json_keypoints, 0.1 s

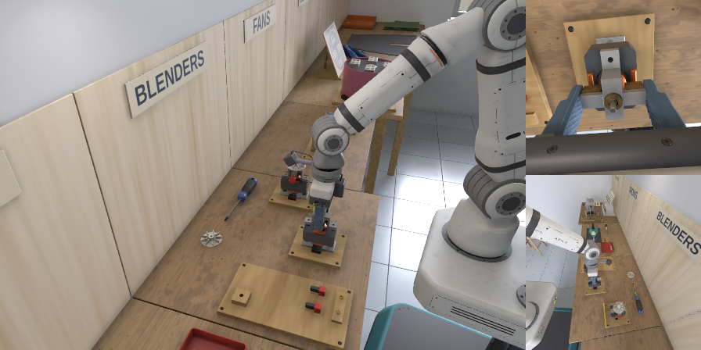R 412 215 104, 0 0 -100, 18 -98 0, 59. Camera 185 915 695, 41 -73 -55, -87 -49 0
{"arm": {"points": [412.5, 215.7, 223.5, 405.0, 254.4, 103.4, 419.1, 176.3, 103.6]}}

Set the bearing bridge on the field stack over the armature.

{"arm": {"points": [412.2, 215.8, 219.3, 405.8, 249.6, 99.2, 418.1, 181.2, 99.4]}}
